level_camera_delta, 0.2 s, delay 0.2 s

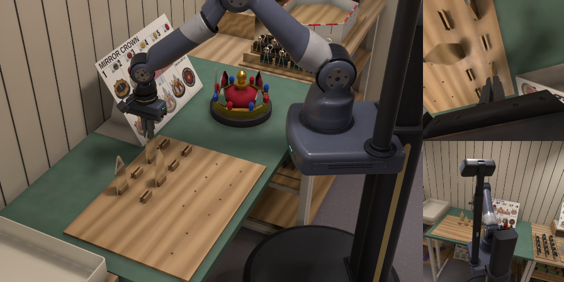R -192 1010 1435, 1 100 1, -90 0 44, 4. Base. Camera 1119, 0 59 81, 100 1 0

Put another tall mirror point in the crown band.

R509454512500503500496 B500500500
